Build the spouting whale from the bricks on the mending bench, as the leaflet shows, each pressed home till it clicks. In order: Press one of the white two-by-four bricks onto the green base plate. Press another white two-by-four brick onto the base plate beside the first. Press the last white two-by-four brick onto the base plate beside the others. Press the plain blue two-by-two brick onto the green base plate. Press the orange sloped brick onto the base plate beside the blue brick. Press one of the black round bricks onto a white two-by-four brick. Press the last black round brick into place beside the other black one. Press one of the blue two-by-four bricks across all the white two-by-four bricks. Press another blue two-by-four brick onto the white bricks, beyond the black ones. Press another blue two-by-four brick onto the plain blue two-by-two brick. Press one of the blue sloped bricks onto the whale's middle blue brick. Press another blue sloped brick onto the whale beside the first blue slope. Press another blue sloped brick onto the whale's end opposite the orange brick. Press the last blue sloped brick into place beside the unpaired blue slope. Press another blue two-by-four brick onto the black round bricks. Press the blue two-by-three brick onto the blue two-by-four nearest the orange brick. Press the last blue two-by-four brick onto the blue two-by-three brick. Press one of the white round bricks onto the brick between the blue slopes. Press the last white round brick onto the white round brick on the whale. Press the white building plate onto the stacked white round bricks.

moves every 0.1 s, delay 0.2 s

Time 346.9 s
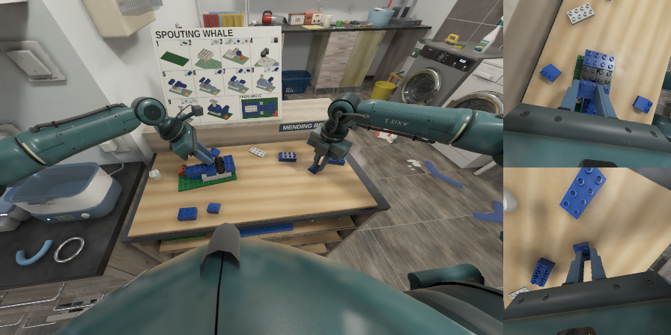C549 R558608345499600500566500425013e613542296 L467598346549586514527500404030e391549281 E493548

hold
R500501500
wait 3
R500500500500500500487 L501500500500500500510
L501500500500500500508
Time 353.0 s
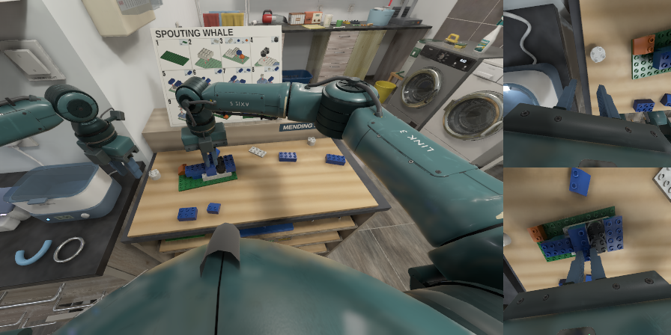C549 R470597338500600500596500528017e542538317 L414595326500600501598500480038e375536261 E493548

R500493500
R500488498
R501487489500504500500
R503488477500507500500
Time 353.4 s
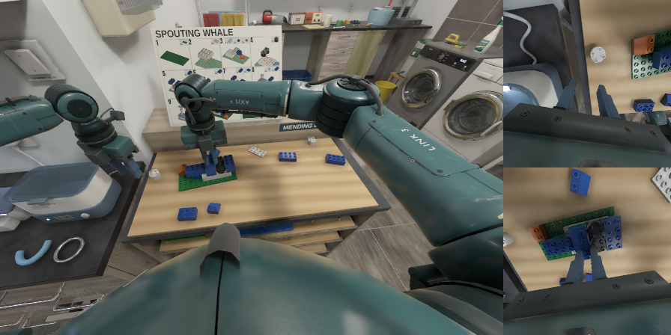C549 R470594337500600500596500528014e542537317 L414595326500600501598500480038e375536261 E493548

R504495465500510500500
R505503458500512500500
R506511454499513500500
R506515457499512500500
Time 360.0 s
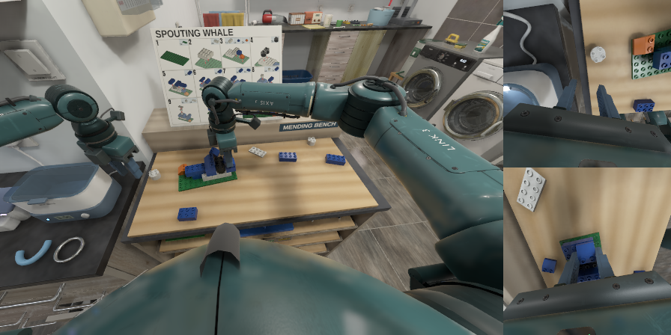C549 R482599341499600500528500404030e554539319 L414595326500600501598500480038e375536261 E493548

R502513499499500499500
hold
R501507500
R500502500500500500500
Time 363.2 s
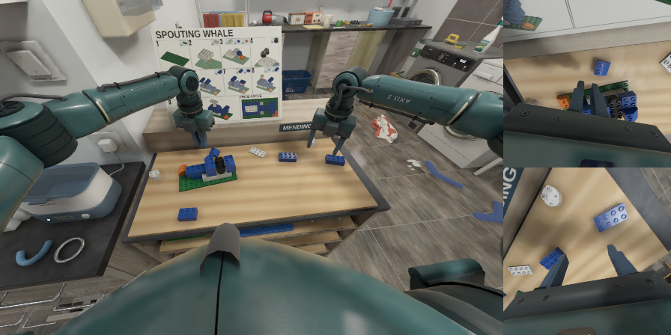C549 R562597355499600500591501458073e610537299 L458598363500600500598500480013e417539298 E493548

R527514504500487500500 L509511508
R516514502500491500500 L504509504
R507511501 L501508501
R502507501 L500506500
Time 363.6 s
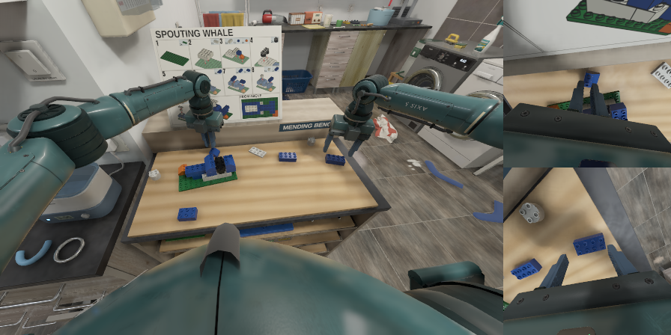C549 R577603357499600500598501478073e616540293 L463603367500600501598500480013e427542301 E493548

R500503500501500499500 L500503500
hold
R500500500500500500500
hold
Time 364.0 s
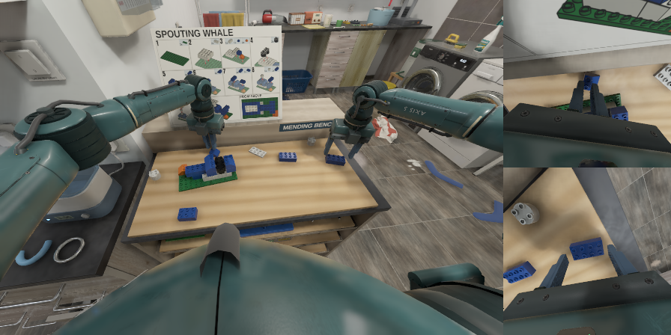C549 R578605357500600500598500479073e616541293 L463604367500600501598500480013e428543301 E493548

hold
L500503500
L500506500
L500507500
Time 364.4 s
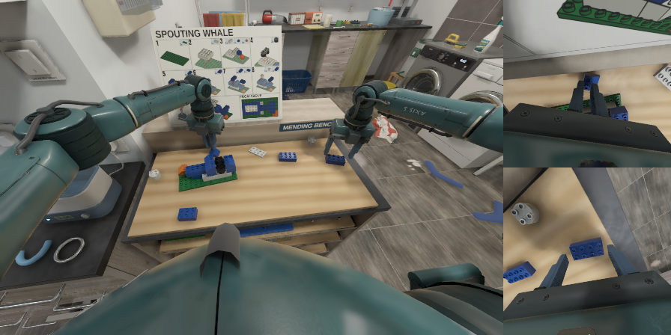C549 R578605357499600500598501479073e616541293 L463604367500600501598500480013e428543301 E493548

L500506500
L500504500
L500503500
L500503500
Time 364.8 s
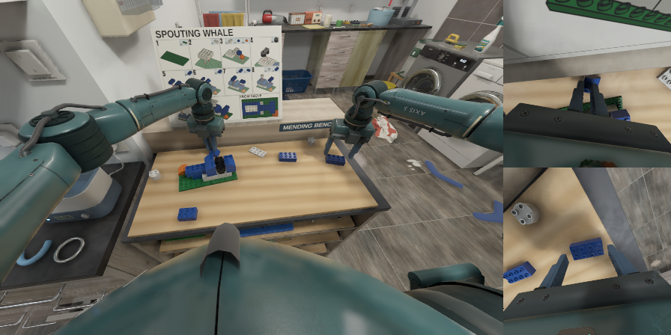C549 R578605357499600500598501479073e616541293 L463607367500600501598500480013e428544301 E493548

hold
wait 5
L500500500500500500487
hold
hold
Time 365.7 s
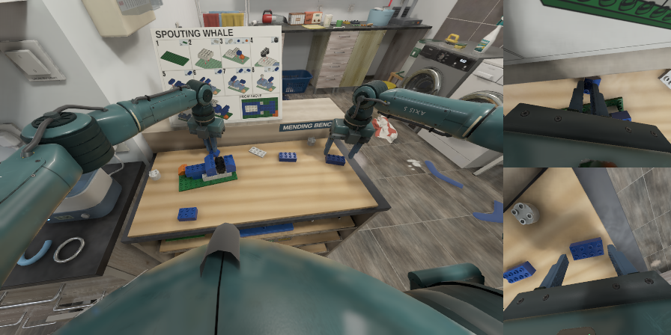C549 R578605357499600500598501479073e616541293 L463608367500600501598500480012e428545301 E493548

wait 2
L500499500
L500494500
L500487500500499500500
L503479497500495500500
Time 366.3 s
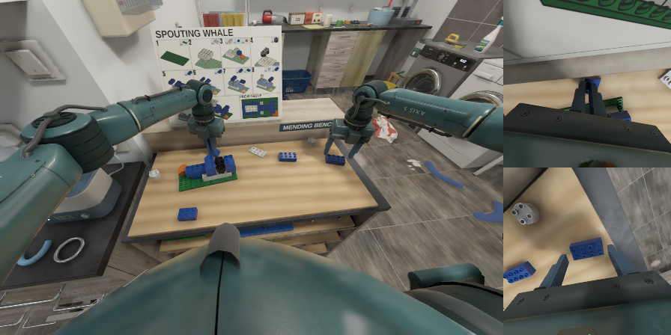C549 R578605357499600500598501479073e616541293 L463607367500600501598500480008e428544301 E493548

L506473493500491500500e494483500
L513469486500488500500e492481500
L519469480500485500500e492482498
L522472476500484500500e494484499
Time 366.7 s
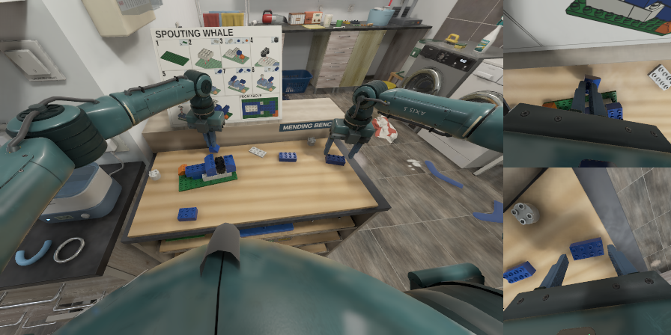C549 R578605357499600500598501479073e616541293 L465598365500600501599500489008e425538301 E493548

L522478475499484500500
L520485478499485500500
R500500500 L517491481500485500500
L512498486500488499500
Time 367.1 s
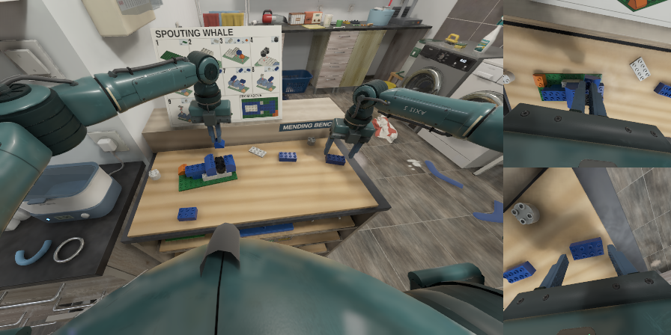C549 R578605357499600500598501479073e616541293 L474587355500600501599500512008e423533300 E493548

L508504491500491499500
L504507496
L501509499
L500507500
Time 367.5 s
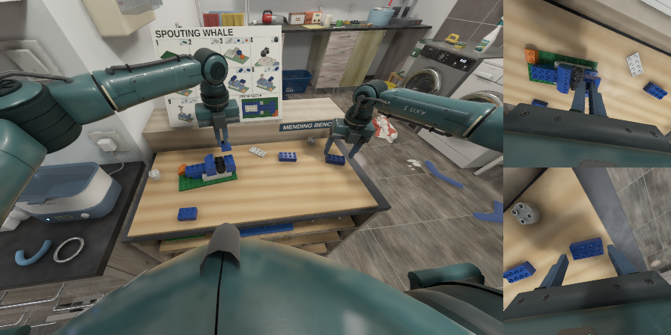C549 R578605357499600500598501479073e616541293 L479587350500600501596500527008e423533300 E493548

L500505501
hold
L500501500
L500500500500499500500
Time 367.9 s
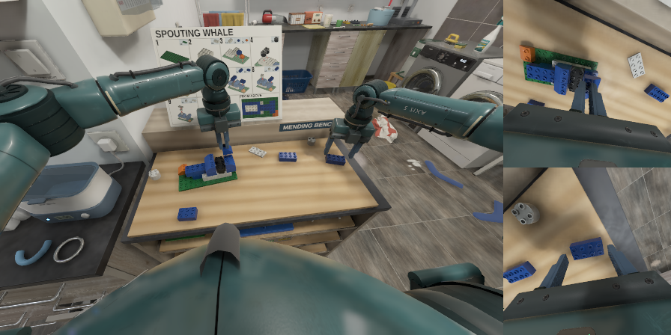C549 R578605357499600500598501479073e616541293 L479589350500600501596499527008e423534300 E493548

hold
hold
hold
R500504500500500500497 L499506499
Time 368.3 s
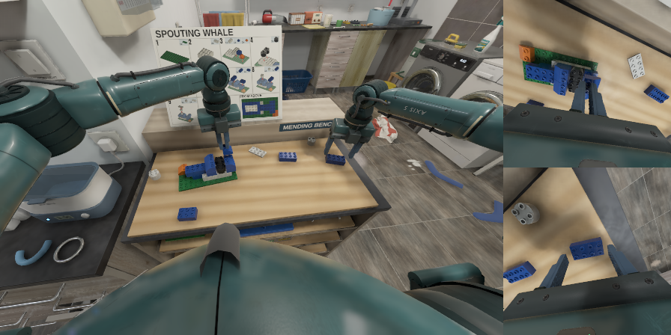C549 R578605357499600500598501479073e616541293 L479589350500600501596499528008e423534300 E493548

R500507500 L499511499
R500509500 L500513499
R500509500 L501510498
R500509500 L501508498
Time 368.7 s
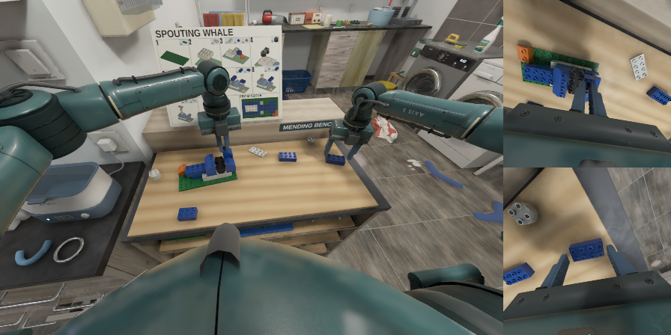C549 R578607357499600500598501479070e616541293 L479593350500600501596500528008e423536300 E493548

R500508500 L500508499
R500506500 L499512499499500500500
R500504500 L498514499499500501500
L498513499
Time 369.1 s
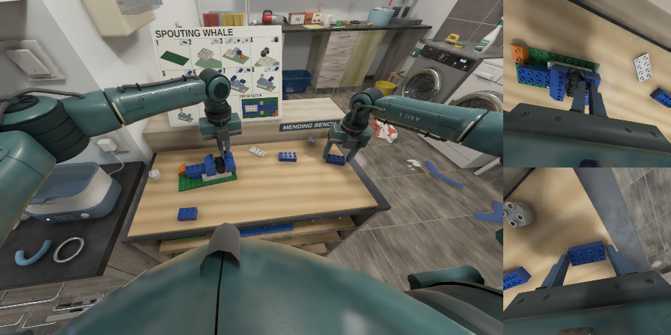C549 R578610357499600500598501479070e616542293 L479596349500600501596499528008e422538300 E493548

L498511499
L499506500e501498501
L500501500499500500500
L500500500
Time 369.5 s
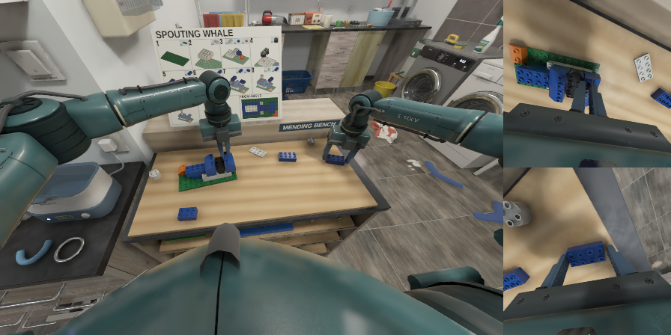C549 R578611357499600500598501479070e615543294 L479596350500600501596499528008e422538300 E493548

L500500500500500500500
hold
hold
R500500500500500500460 L500500500500500500510
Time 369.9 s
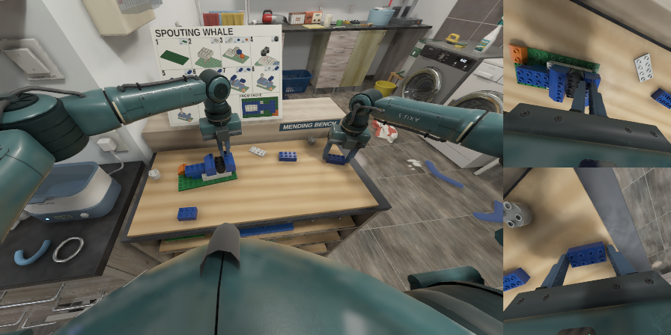C549 R578610357499600500598501479070e616543293 L479596349500600501596499528008e422537300 E493548

R500500500500500500460 L500499500500500500506
R500500500500500500460
R500499500500500500490 L500497501
R500495500500500500490 L500493500
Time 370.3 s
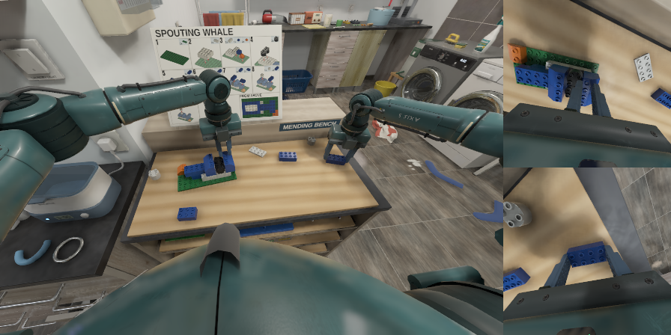C549 R578610357499600500598501479062e616543293 L479596349500600501596500528014e422537300 E493548

R498488500500500500490 L500488499500501500500
R490480499500504500500e498490503 L498486493500506500500
R480475497500509500500 L495487485500511500500
R465474496500512500500 L493491476500515500500
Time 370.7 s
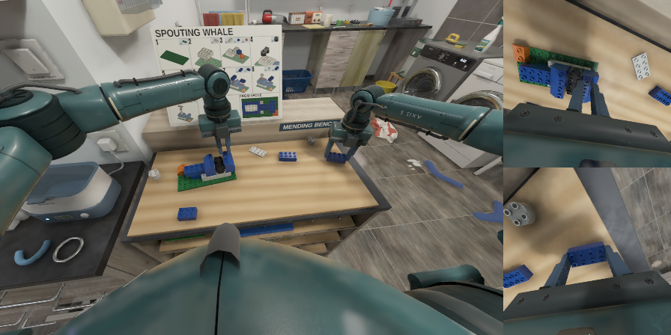C549 R577607357499600500598501479062e616542293 L479592349500600501596499527014e422536300 E493548

R454478494500513500500 L491496470500517500500
R448481494500514500500 L491499467500517500500
R447484494500514500500 L491500466499517500500
R446487494500514500500 L491501466499518500500
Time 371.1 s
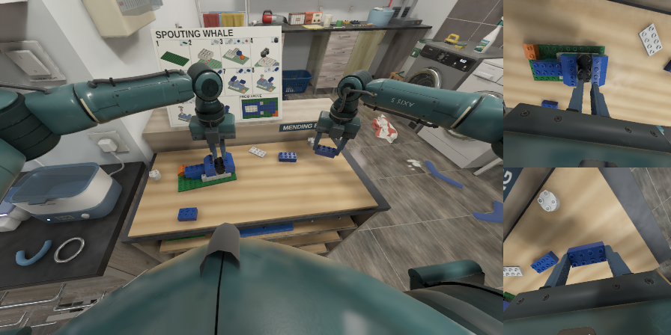C549 R559597354500600500591500459062e610538299 L475590337500600501600500502014e412534296 E493548

R445489493499515501500e471493521 L490503466499518500500
R445490493500515501500 L490504467500518500500
R445490493500515500500 L491504466500518500500
R445492493500514500500 L491504467500518500500
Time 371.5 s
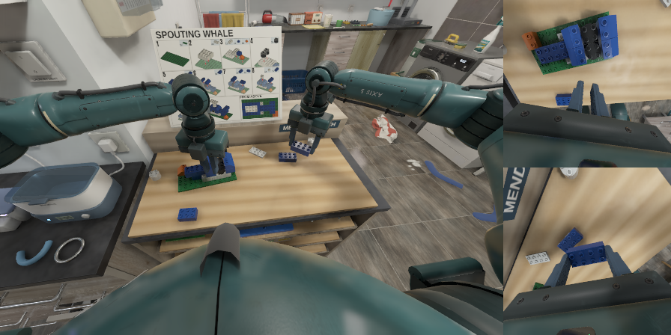C549 R536592351500600500581500441062e597536308 L471591322501600501597500475014e403535291 E493548

R445493493500514501500 L491504467499518501500
R445494493500515501500 L491505467499518501500e485500489
R445495493500515500500e455495513 L491505467500518500500e486499488
R445496493500514500500e453494510 L491505469500518500500e486501489
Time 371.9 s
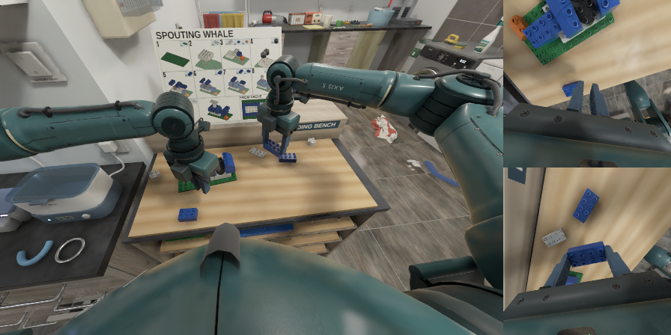C549 R513589348500600500567500425062e580535316 L468593308500600501587500451014e396536286 E493548

R445496494501514500500 L492504471499518500500e489500490
R448499494500515501500 L493505476499518500500e490502491
R452501494500515501500 L495503482500517500500
R460503495500514501500 L497502488500514500500
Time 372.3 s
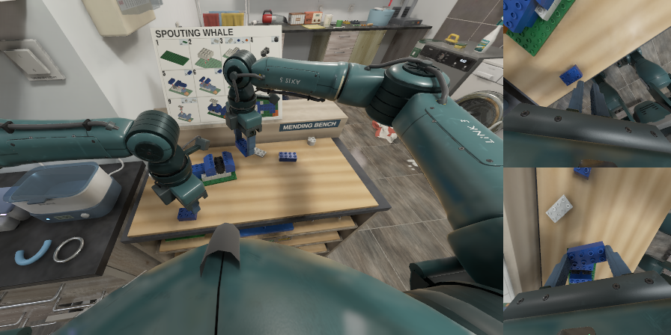C549 R490586345500600500549499413062e560532319 L465594296500600500571500430014e391535282 E493548

R468505495500513500500 L499501493500510500500
R478507497500511500500 L499501497
R486508498501508500500
R494509500
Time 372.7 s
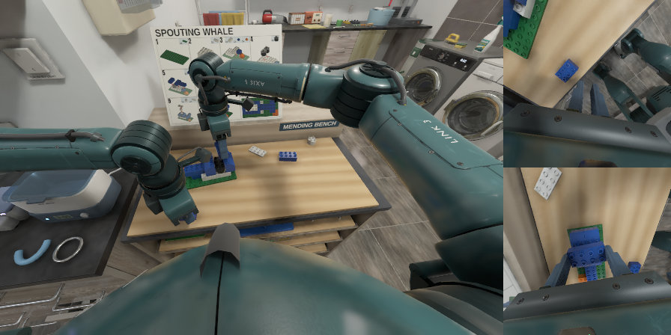C549 R476588343500600499532499405062e546533318 L464594292501600501560500420014e390535280 E493548

R499509500
R500507500
R500504500
R500502500
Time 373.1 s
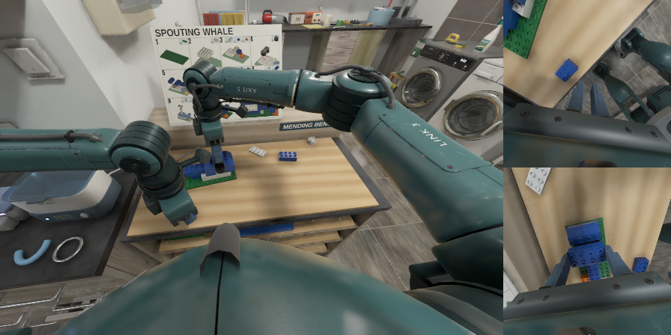C549 R474592343500600500529500404062e545535318 L464594292500600501560500420014e389535280 E493548

hold
hold
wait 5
R500502500501501495500
R499504500502501491500
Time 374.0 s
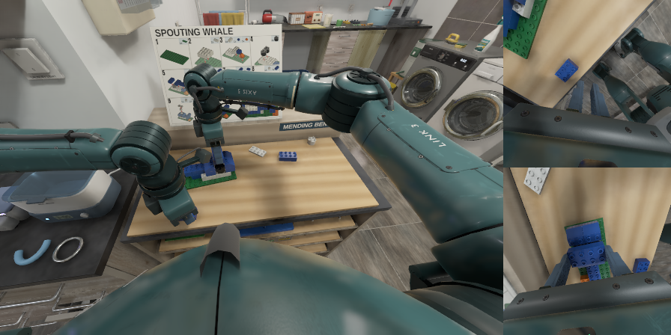C549 R474592343500600500529500404062e545535318 L464594292501600501560500420014e390535280 E493548

R498505500502500492500
R499504500
R500503500500500500500
R499502499499500503500
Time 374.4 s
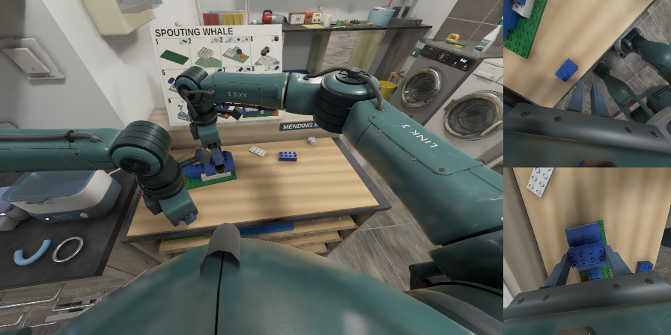C549 R474594343509600502528500404062e540535317 L464594292501600501560500420014e390535280 E493548

R499502500498500506500
R500503500498500509500
R501503500498500507500
R501503500
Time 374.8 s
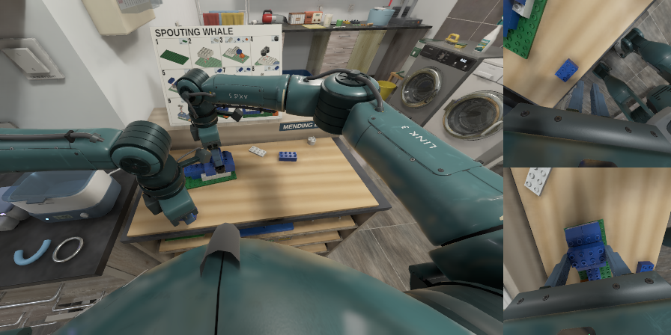C549 R474594343505600501528499404062e541536317 L464594292501600501560500420014e390535280 E493548

hold
hold
hold
hold
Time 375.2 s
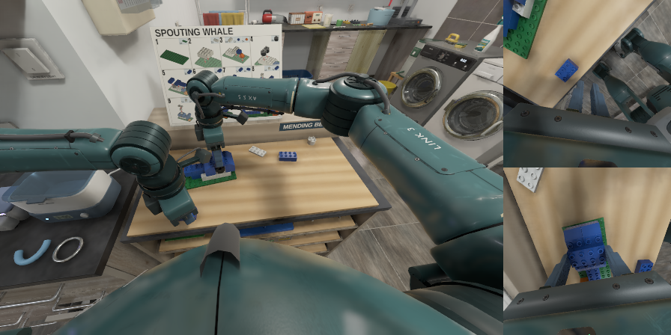C549 R474596343499600499528499404062e545537318 L464594292501600501560500420014e389535280 E493548

hold
R500503500
R500506500
R500508500
R500508500
R502513500500500499500
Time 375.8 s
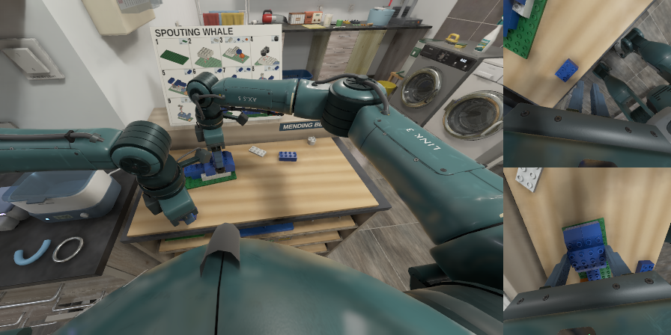C549 R474597343499600499528499404062e545538318 L464594292501600501560500420014e390535280 E493548

R504519499500500498500
R504520499
R504517499
R502510500
